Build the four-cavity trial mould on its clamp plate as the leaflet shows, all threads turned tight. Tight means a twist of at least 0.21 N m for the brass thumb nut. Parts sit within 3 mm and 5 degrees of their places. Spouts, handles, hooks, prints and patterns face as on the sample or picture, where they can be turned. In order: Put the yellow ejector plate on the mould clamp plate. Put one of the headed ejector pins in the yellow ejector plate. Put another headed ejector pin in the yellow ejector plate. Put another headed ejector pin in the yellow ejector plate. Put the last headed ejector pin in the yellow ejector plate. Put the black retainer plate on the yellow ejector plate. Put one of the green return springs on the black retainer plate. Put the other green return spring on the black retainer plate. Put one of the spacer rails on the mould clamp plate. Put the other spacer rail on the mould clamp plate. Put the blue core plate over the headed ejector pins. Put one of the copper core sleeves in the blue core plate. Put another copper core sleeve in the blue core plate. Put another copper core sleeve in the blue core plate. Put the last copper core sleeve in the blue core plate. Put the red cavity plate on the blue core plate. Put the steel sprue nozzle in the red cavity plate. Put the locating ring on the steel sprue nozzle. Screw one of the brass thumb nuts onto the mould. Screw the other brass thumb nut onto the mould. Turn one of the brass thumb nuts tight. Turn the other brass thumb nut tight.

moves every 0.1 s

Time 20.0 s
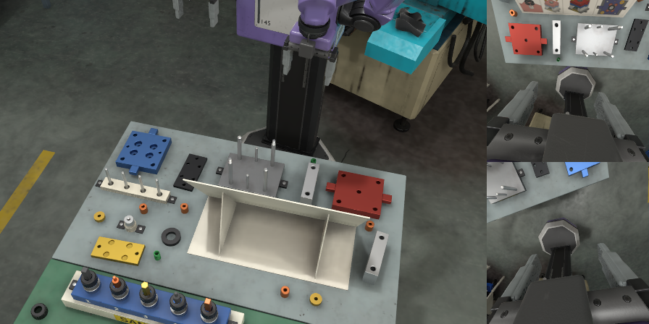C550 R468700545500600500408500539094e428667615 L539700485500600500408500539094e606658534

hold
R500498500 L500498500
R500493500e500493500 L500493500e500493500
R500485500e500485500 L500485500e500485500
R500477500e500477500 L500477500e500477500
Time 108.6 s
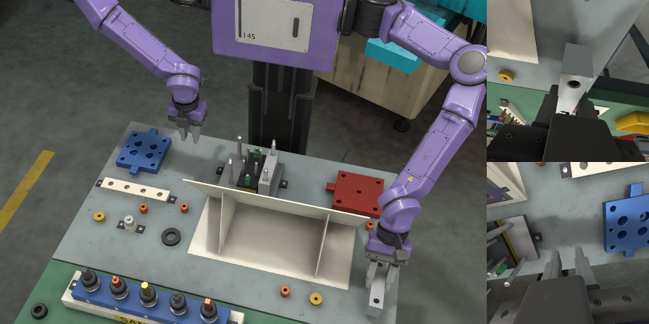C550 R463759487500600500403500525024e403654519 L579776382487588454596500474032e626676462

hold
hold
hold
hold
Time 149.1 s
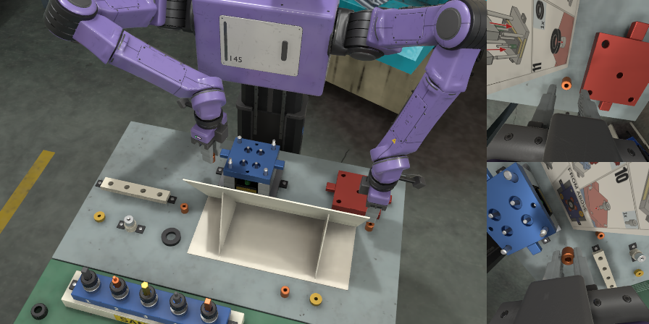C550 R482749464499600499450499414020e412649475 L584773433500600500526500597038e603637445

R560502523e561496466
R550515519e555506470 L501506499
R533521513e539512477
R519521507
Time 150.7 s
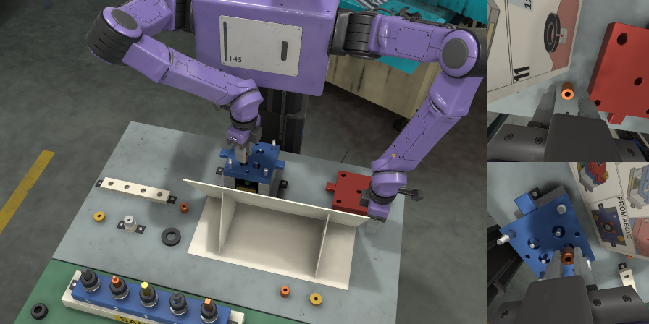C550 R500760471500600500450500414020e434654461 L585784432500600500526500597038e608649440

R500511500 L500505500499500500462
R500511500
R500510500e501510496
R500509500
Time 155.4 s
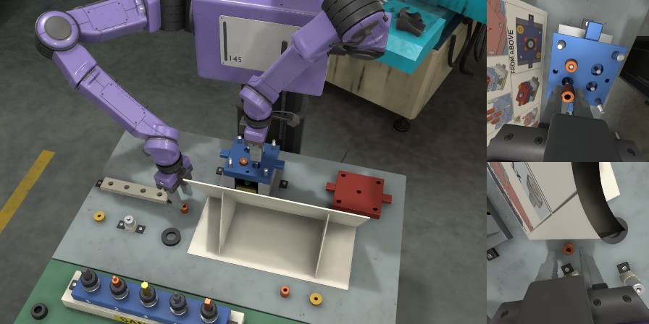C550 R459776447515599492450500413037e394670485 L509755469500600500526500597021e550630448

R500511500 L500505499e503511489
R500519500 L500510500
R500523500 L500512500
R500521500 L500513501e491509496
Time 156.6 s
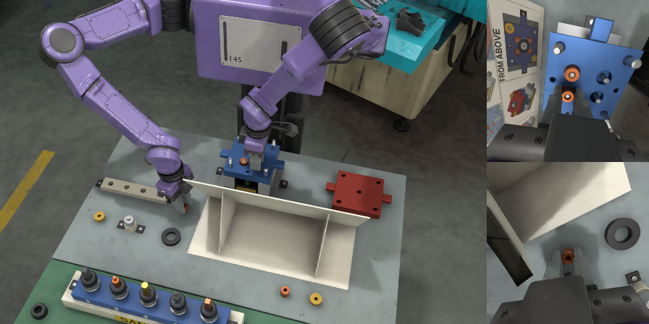C550 R459785447515598491450500413021e396675482 L509765468500600499526501597021e544638444

hold
hold
L500501500500500500510
L500501500500500500509
hold
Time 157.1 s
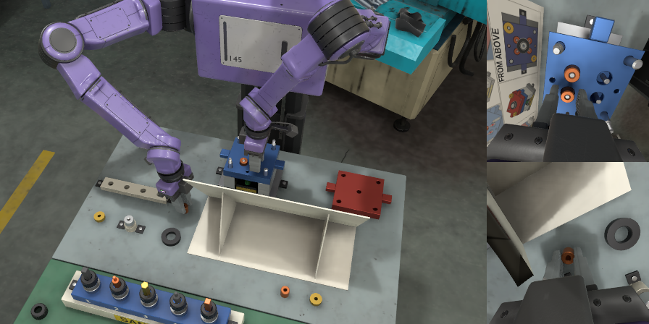C550 R459785447515598491450500413021e396675482 L509765469500600499526501597030e544638444

R500497500 L500496499
R500492500 L500489499
R501480502500499500500 L500477496
R503467504500498500500 L501465492500498499500e535483499
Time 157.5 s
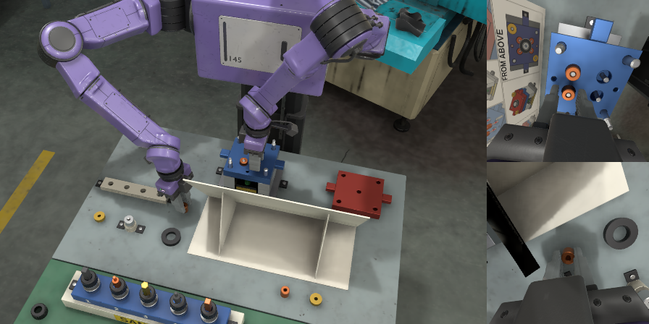C550 R459783447515598491450500413021e396674483 L509763468500600499526501597030e546636444

R508454510500496500500 L502453482500497499500e550481498
R515446517500493500500 L503445471500494499508e561481498
R524444524500491500500e498471512 L504442460500493499500e564484500
R533446527501488500500e504471504 L505442452500491498500e561488502
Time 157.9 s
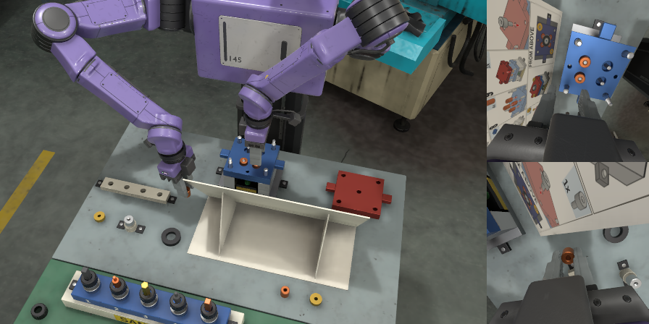C550 R463768451516598491455499411021e394665488 L510747460501600499521501598038e563630444

R542451528501487500500e513473493 L505444447500491498500
R549456527501486500500e523473482 L505446443500490497500
R555463526500486500500e532474473 L505450440500490497500
R559469526500486500500e540476467 L505453437500490497500
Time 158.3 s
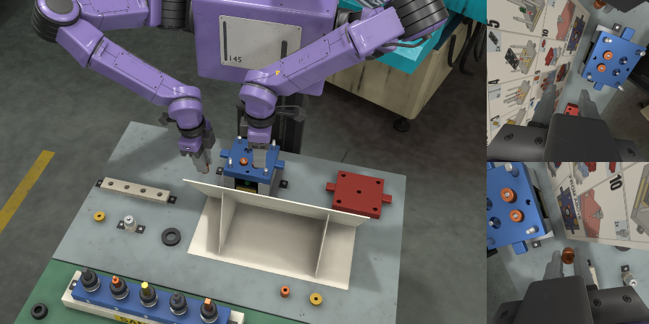C550 R477753459516599494468500405021e399657484 L511730443503600499511501599038e579628445

R561476529500485500500e546480464 L505459434500489497500
R562483532500485500500e552484463 L504463431500489498500
R561491537500485499500e557490463 L505472428500488498500
R559499541500486499500e561496464 L505482426500488497500
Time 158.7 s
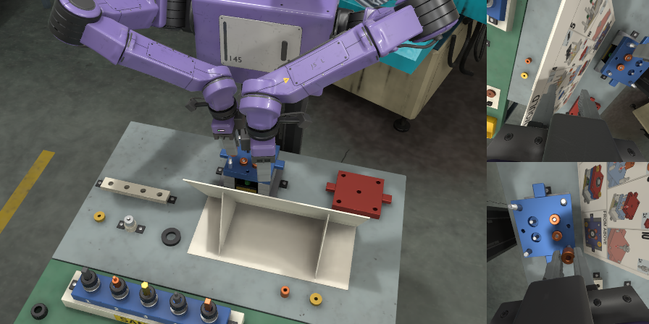C550 R496747468516599496484499401021e415650472 L512718422506600500499500600038e582629444

R552509539501487499500 L507497427500487497500
R542519534501488499500 L508514429500486497500
R529523524501490499500 L510532435500486497500
R517522514 L511546441500487497500
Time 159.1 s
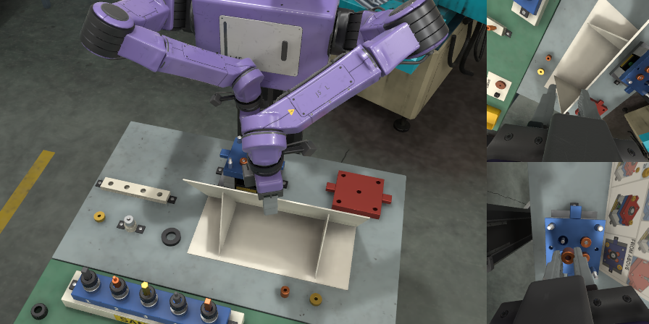C550 R509750478516599499496499400021e432652462 L514718403508600502486499599038e577635439

R508516506500496499500 L511558451500487497500e480540474
L511565459499488497500e482543475
R500504501 L512570468499488497500e484545478
L514573475499488498500
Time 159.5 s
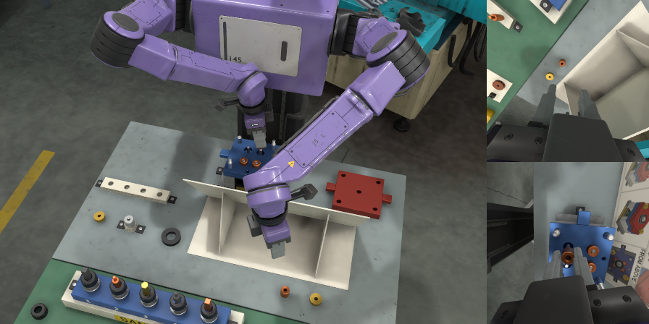C550 R512755480517599500500500400021e436655460 L517737385512599504471499596038e570648431

L516575485500488498500
L517576495500488498500
L517573504500488498500
L515567510500489498500e495534492
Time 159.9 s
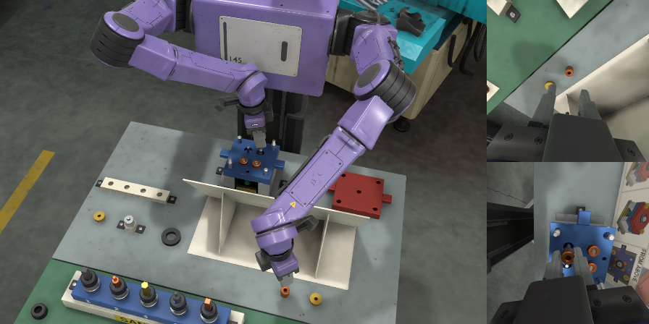C550 R512755480517599500501500400021e436655460 L523761382513599507459499591038e566661427

L512553511500490498500
L507538508500493499500
L504523504
L501512502500498500500
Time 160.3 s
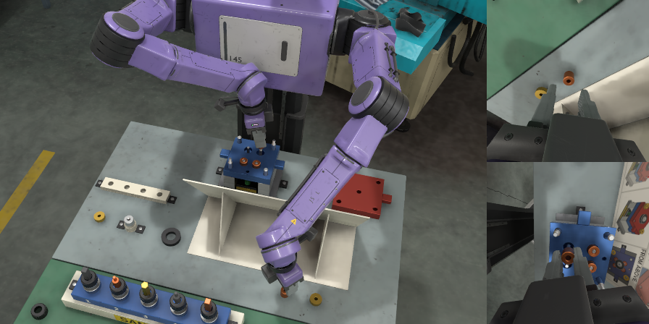C550 R512755480517599500500500400021e436655460 L526774384514599508451500587038e565668425

hold
hold
hold
R501502500 L500504501
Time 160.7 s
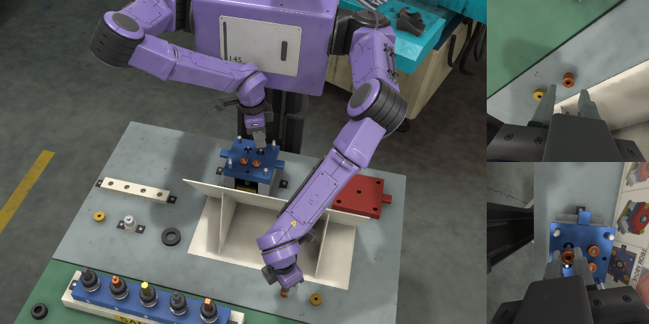C550 R512755481517599500500500400021e436655460 L526776385514599509450500587038e565669425

R501504500 L500509501
R501508500 L500517500
R500511500 L500522500
R500512500 L500522500
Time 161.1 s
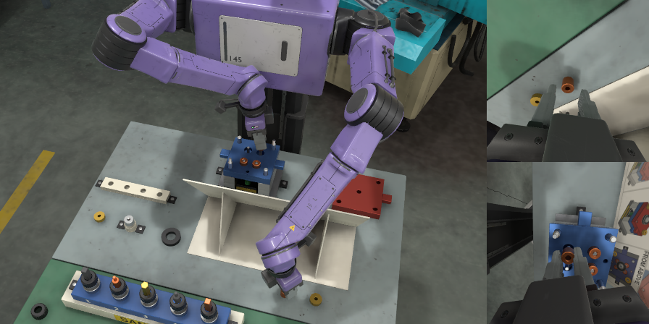C550 R513758480517599500500500400021e437656459 L526781385514599509450500587038e564672425

R500512500 L500518500
R500511500e500511496
R500511500e499511496 L500505500500500500462
R500511500e502510497
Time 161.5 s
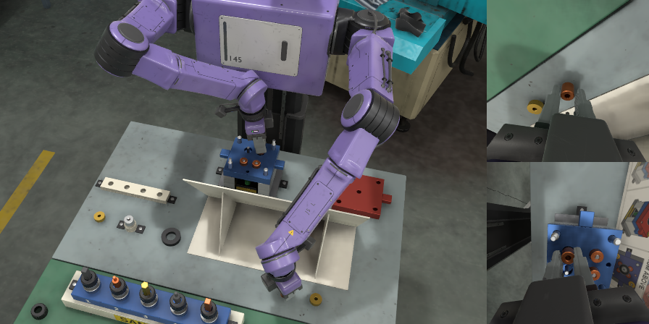C550 R513761480517599500501500400021e438659458 L526785385514599509450500587026e563676425

R500510500
R500509500
R500507500
R500505500
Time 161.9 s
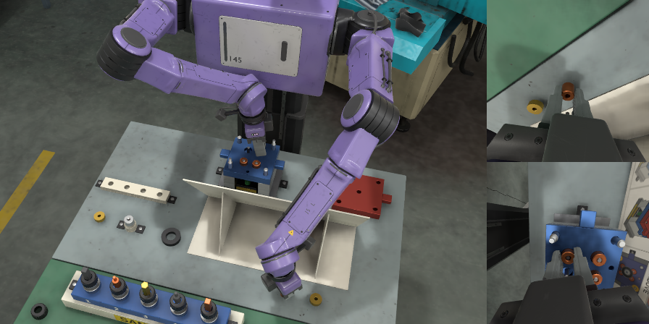C550 R513764481517599500501500400021e438661457 L526785385514599509450500587021e563676425

hold
hold
hold
R500500500500500500510
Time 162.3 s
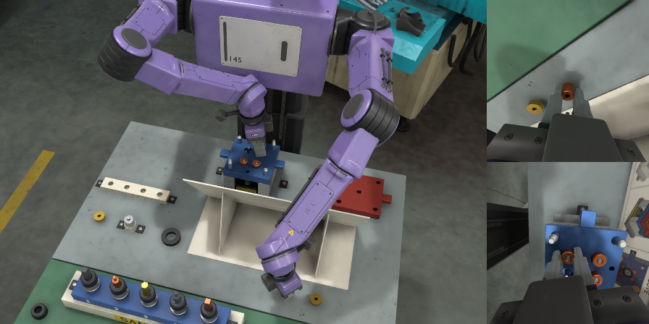C550 R513764481517599500500500400021e439662457 L526785385514599509450500587021e563676425

R500500500500500500509
hold
hold
R500497500
R500492500
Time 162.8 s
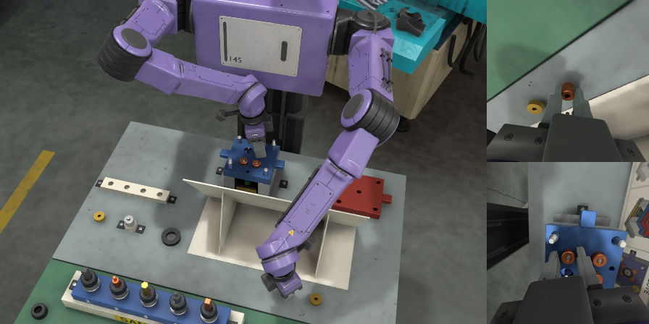C550 R513764481517599500500500400030e439662457 L526785385514599509450500587021e563676425

R498481499500501500500
R494469497500502501500
R484464491500504502500e474472516
R469467482500506504500e461473522
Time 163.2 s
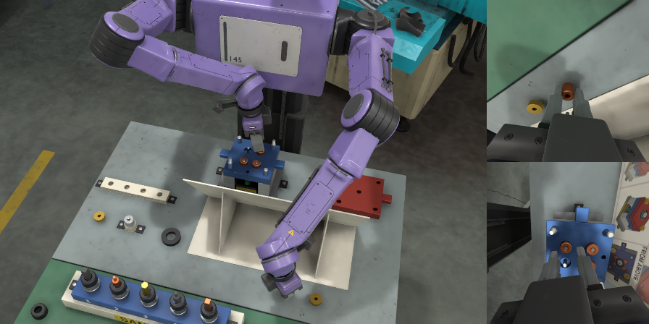C550 R510755479516599499498499400030e435655460 L526785385514599509450500587021e563676425

R454478475501509506500e451481525
R441490470501510507500
R434501469501511508500
R431511471501512508500e451500530
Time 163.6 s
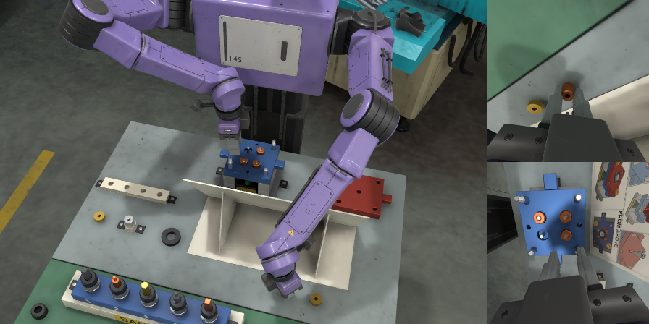C550 R495751471510599499489500401030e420650469 L526785385514599509450500587021e563676425

R433517474501511508500e456506528
R438520478501510507500
R448518482501508506500
R462514487501506505500
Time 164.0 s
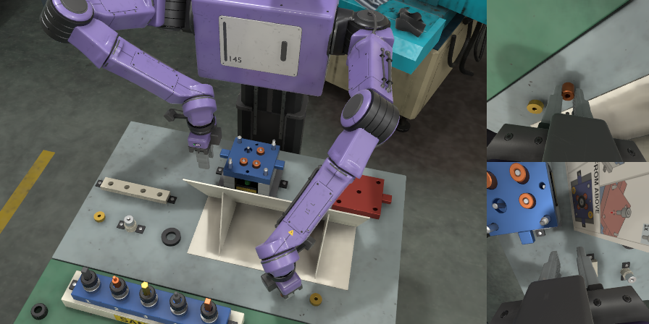C550 R474757464503600499477500403030e407652477 L526785385515599509450500587021e563676425

R476509492
R487505496
R494502498500501501500
hold
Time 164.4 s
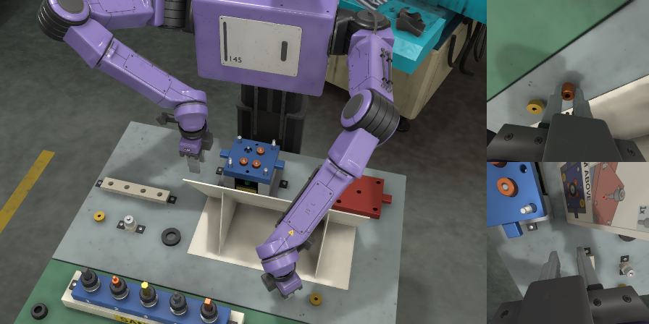C550 R469759462500600500475500403030e404653480 L526785385514599509450500587021e563676425

hold
hold
hold
Le507505499
Le514511498
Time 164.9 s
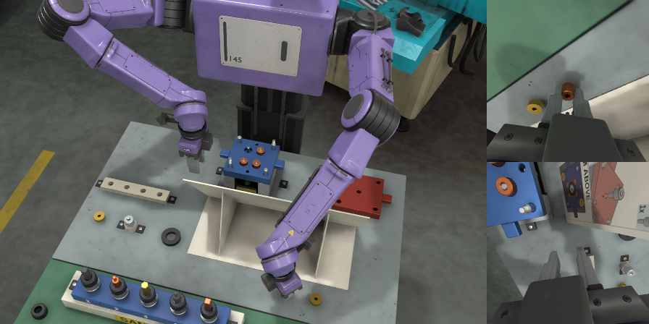C550 R469759462500600500474500403030e404653480 L526785385515599509450500587021e563676425

Re500499500 Le518516498
Le519517499
L500496500
L500489500e511500499
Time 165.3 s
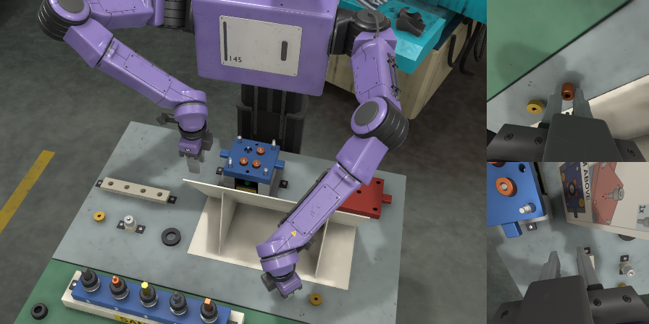C550 R469759462500600500474500403030e405653480 L526785385514599509450499587021e568680424

L498476498499501500500e509488499
R500500501 L495462497499502500500e509479500
L492448495500504500500
L488438495500507500500
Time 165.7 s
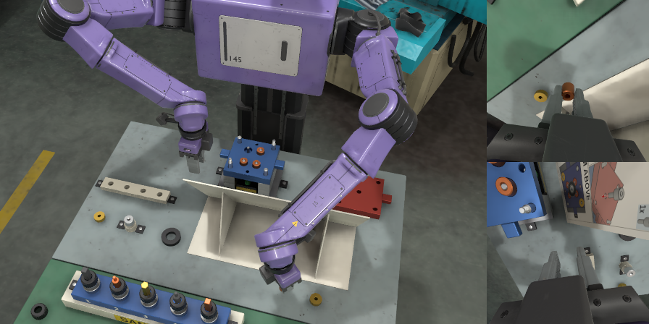C550 R469759462500600500474500403030e405653479 L524773384514599508452500588021e571675424

L485431497501508500500
R500500500 L483429501500509499500e501463506
L482429508500509499500
L483430514500510500500
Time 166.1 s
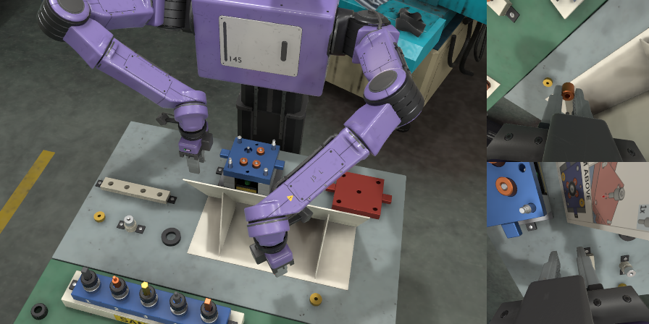C550 R469759462500600500474500403030e405653479 L519751384515599506461501592021e572663426

L484431521501510500500
L485432526501510500500e507462513
L486435532501510500500e507463515
L486437537501510500500e507464516
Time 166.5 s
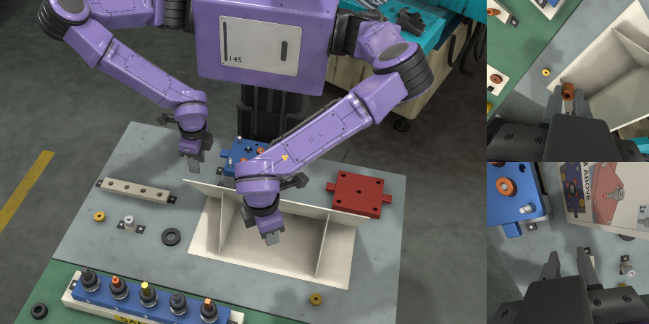C550 R469759462500600500474500403030e405653479 L514730392516599504471500596021e574651430

L486443543501511500500e506465518
L485448549500511499500e505467519
L486461557500512499500e505471518
L487474564500512500500e505475516
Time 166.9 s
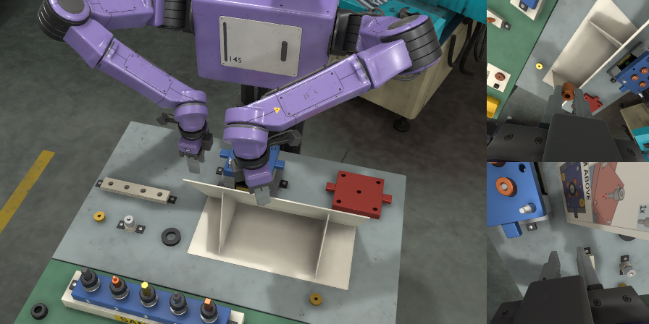C550 R469759462500600500474500403030e405653480 L510714408516599502484501599021e576640435

L489492568501512500500e504481513
L491507570501511500500e501487509
L493519570501510500500e496492506
L494526569501510500500e492496503
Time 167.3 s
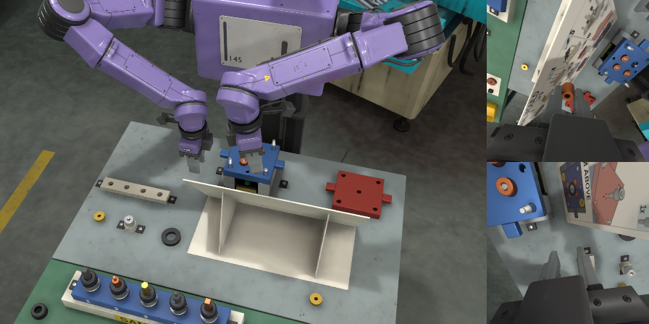C550 R469759462500600500474500403030e405653479 L507716429517599500496501600021e577635439

L494531568501509500500e486498501
L495534567501509500500e481500499
L495536566501509500500e475502498
L496537565501509500500
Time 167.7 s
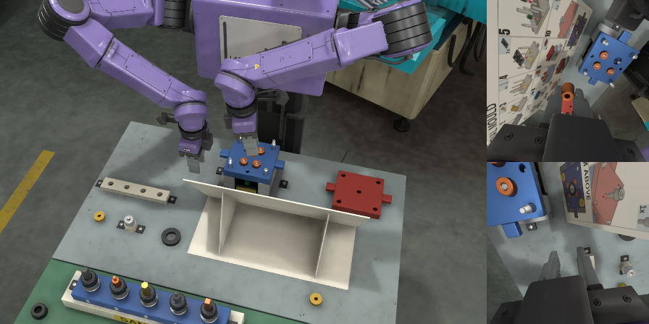C550 R469759462500600500474500403030e405653479 L506726450517599499506500600021e572634439

L496539563501509500500
L496540562501509501500
L496542561501509501500e452511502
L496543559501509501500e448515504
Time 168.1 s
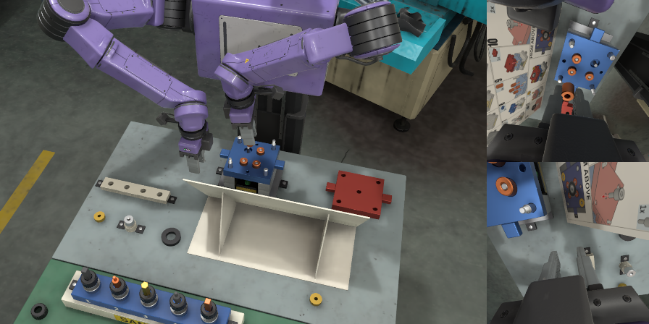C550 R469759462500600500474500403030e405653479 L505737467517599497514500599021e559635440

L497543551501509500500e449521503
L498542542501509500500e454526502
L498535528501507501500e465524501
L499527517500505501500e477519500
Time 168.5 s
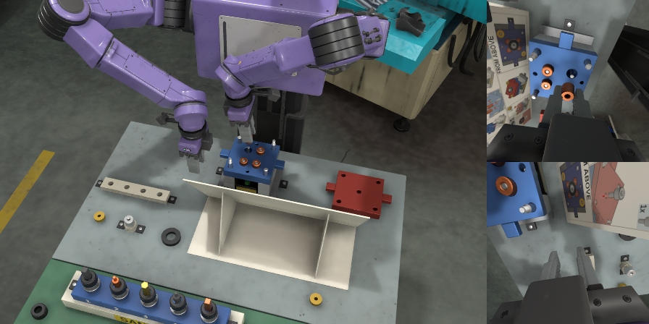C550 R469759462500600500474500403030e405653479 L504752482517599496524499597021e543642441

L499516508500503501500e487511500
Le494506500
L500503501
hold
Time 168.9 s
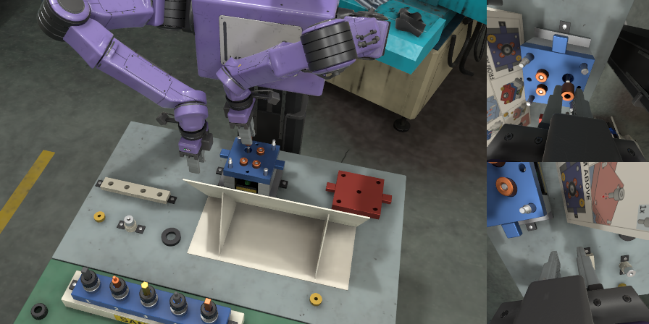C550 R469759462500600500474500403030e405653479 L504755483516599496526500597021e540645441

hold
hold
L500502499
L500504499
L500508499
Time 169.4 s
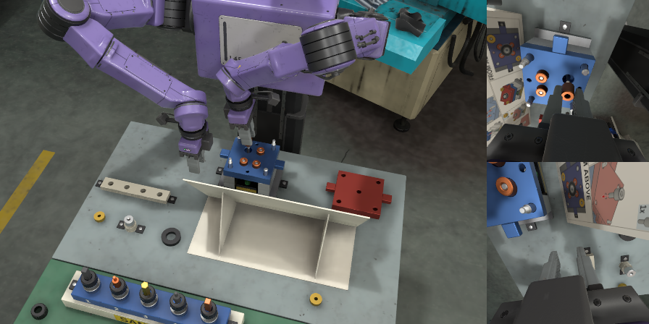C550 R469759462500600500474500403030e405653479 L504756483516599496526500597021e540645441

L500511499
L501513500
L501512500
L500511500
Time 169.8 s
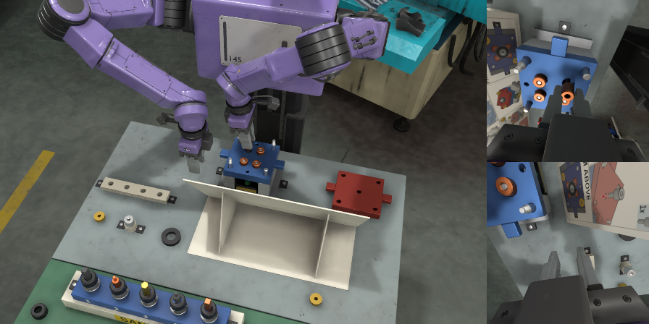C550 R469759462500600500474500403030e405653479 L504759483516599496526500596021e538647441

L500511500
L500511500
L500510500
L500509500
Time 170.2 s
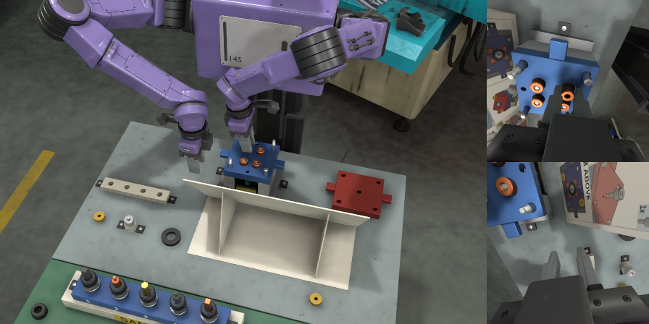C550 R469759462500600500474500403030e405653479 L504762483516599496526500597021e536649442

L500508500
hold
hold
hold
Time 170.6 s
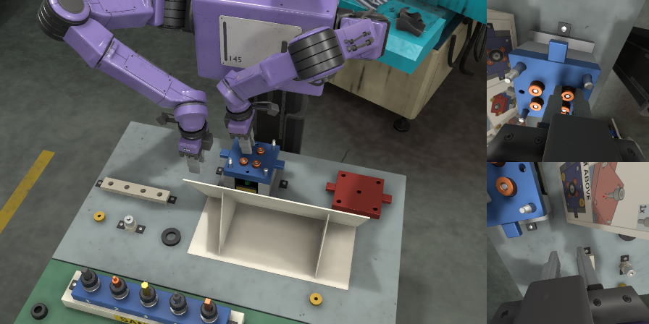C550 R469759462500600500474500403030e405653479 L504764483516599496526500597021e535650442

L500501500500500500510
L500501500500500500509
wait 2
L500499500
L500494500
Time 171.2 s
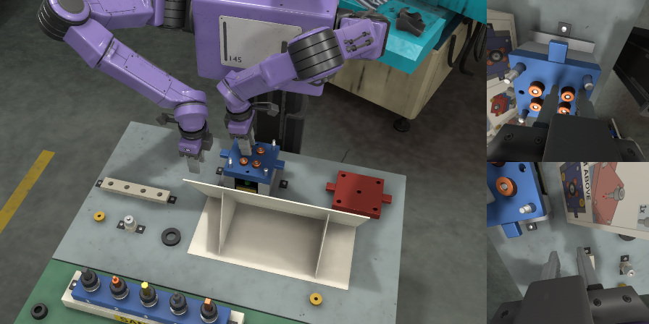C550 R469759462500600500474500403030e405653479 L504765483516599496526500597030e535650442

L501487499
L506476495e521486494
L512469487500500501500
L525472475501500502500
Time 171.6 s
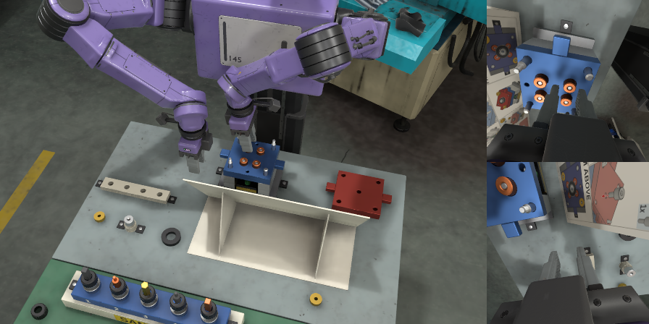C550 R469759462500600500474500403030e405653479 L505759482516599496526500597030e540647441

L536481461501500503500
L546492452e573491481
L551501447501500503500e578498484
L553507446e581503487
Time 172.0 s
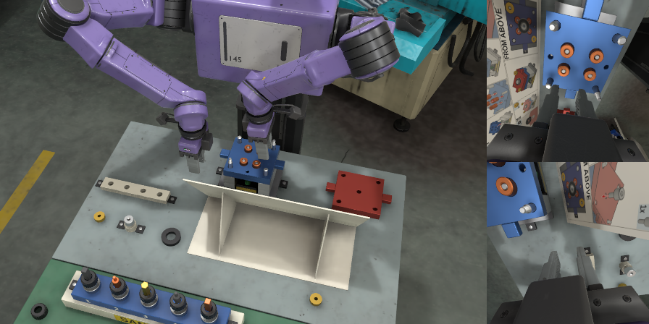C550 R469759462500600500474500403030e405653480 L517754468512599497526499597030e561643435

L554511446500500503500e582507494
L556512448500500503500e583510502
L558513450500500503500e584512510
L561511453500500503500e585514519
